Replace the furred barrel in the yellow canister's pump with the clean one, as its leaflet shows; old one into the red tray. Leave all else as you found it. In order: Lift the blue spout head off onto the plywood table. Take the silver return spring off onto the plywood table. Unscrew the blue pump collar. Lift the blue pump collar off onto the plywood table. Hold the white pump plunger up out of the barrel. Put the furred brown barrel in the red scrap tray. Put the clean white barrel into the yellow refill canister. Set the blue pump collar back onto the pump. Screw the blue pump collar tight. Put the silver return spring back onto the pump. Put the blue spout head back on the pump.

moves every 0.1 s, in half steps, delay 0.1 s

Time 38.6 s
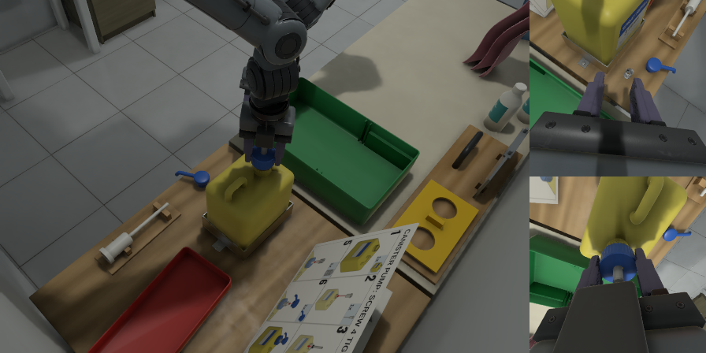C555 R511669380500600500400500510048e456550368 L506689415483570431403500524037e576600497

R498442500
R496442500500502500500
R488446501500504500500
R468458504500512500500 L500494494
R447476506500520500500 L503488488
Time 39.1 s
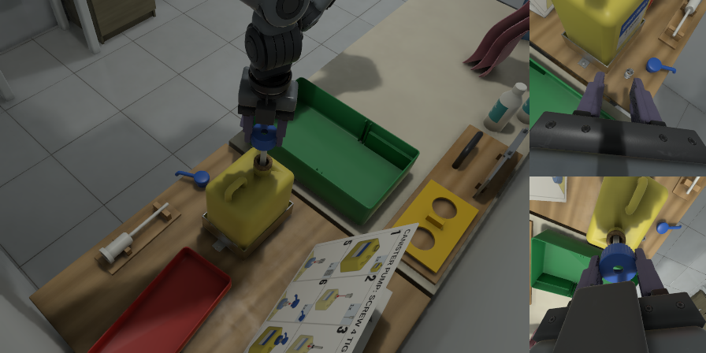C555 R509653381500600500401501512048e449540366 L506689415483570431403500524037e577599496

R431504509500526500500 L504478476
R423530510500528500500 L506468468
R421554510502530500500e436560473 L509460461
R425570509502528500500e428586473 L509458459
R427578509500528502500e441584484 L509456455
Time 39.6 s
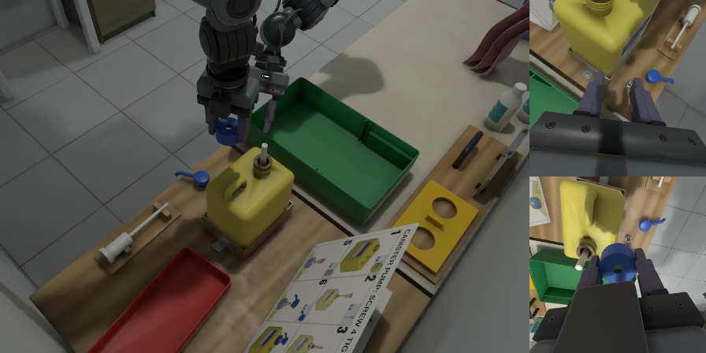C555 R490660383500600500407500537048e431551360 L508681407483570431403500524037e578594493

R431580509500528500500e448568492 L509456455
R435582507500526500500e444570496 L509456457
R437582506500524500500e450570502 L507456454
R449588506500518500500e468562506 L509456455
R466594506498512498500e479566511 L511456457
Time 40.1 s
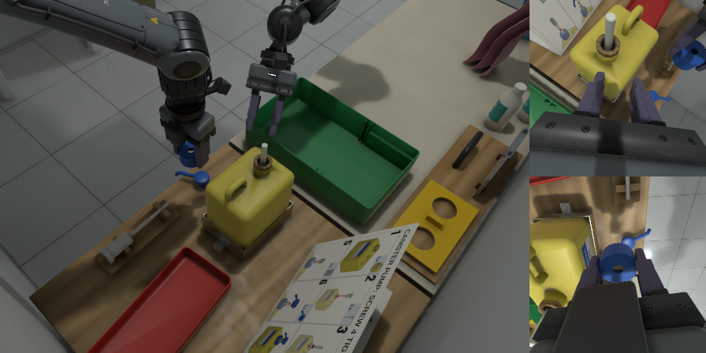C555 R472683385500600501419499559048e419569359 L510669394483570431403500524037e578587486

R482600503498508498500e493572516 L511460461
R492602501500504500500e509570519 L507464464
R500598500e523560520 L504474474
R502588500 L505484484
R500570500 L501492492
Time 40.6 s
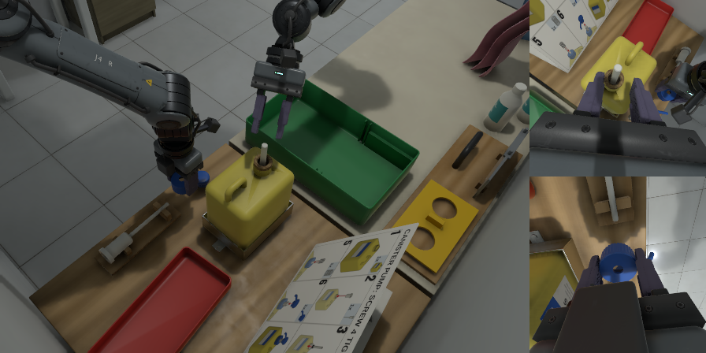C555 R468710386500600500422499563048e422587364 L512659385483570431403500524037e578583482

R498550500
R500528500
R500512500500500500512
hold
R500500500
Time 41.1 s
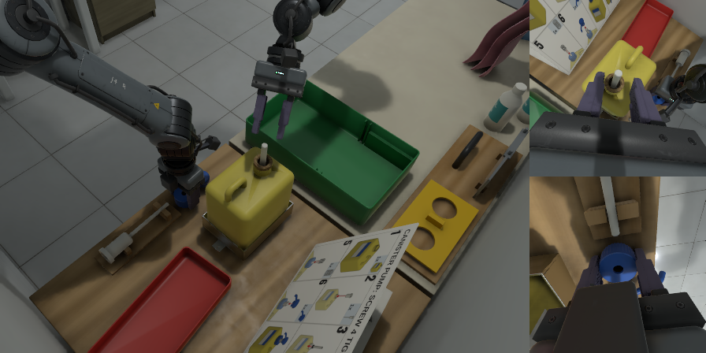C555 R468720386500600500422500563048e424592367 L512659384483570431403500524037e578583482

hold
hold
R500500500
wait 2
R500484500 L500506496
R500466500 L499512490
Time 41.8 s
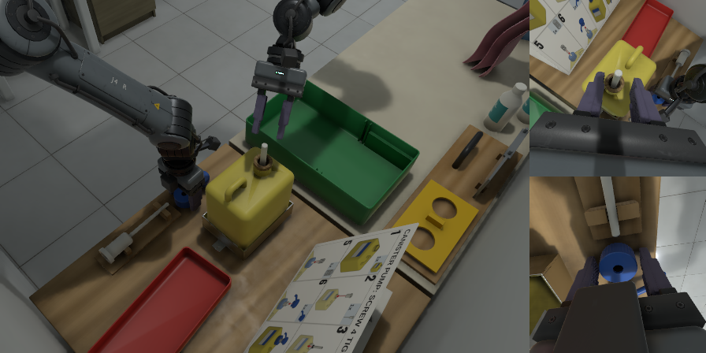C555 R468720386500600500422500562060e424591366 L512659384483570431403500524037e577583482

R500446498 L493518481
R498434500 L494524475
R500440498 L494524475
R500458498500508500500 L495520480
R502478500500542500500 L497514488
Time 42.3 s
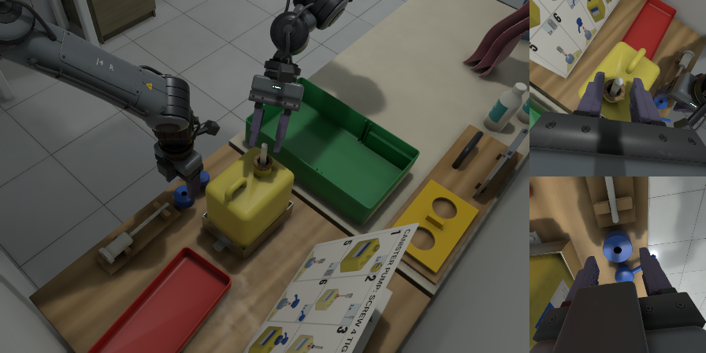C555 R468705386500600500422500563060e419583363 L511664379483570431403500524037e573586477

R500494502500580500500 L498508494500500500462
R500500502500598500500
R500500500500600500500
R500500500500600500500e485516507
R500502500500600500500
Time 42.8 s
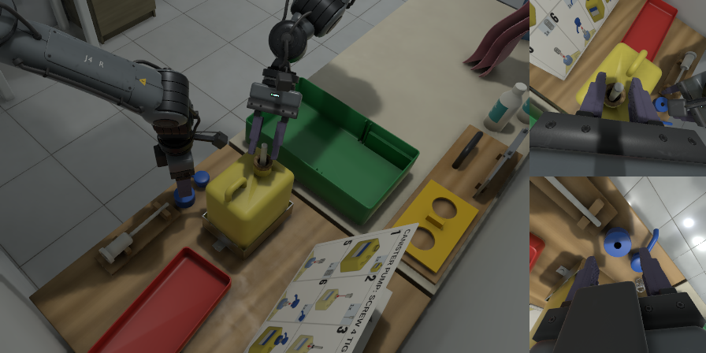C555 R468703386500600500481500598060e414586364 L510666378483570431403500524026e572587477

R500500500500600500500
R500500500500600500500
R500500500500600500500
R500500500500600500500 L500498500
R500500500500600500500e489514507 L500492498
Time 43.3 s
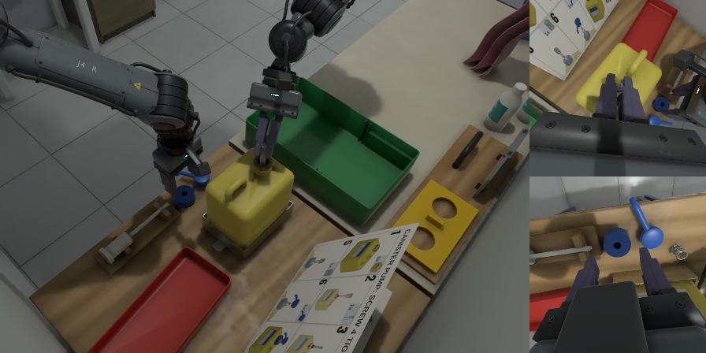C555 R468703386500600500576500565060e408592367 L511666378483570431403500524010e572587477

R500500500500600500500 L500480498
R500500500500600500500 L502464500
R500500500500600500500 L502452500
R500502500500600500500 L500444500
R500500500500600500500 L500440500
